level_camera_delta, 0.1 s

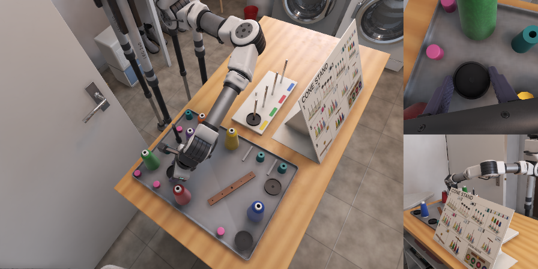R -188 797 313, -50 87 5, 9 0 100, 57. Base. Camera 820, -9 86 50, 99 11 0

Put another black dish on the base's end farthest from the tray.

R500489500500500500490 B500500500
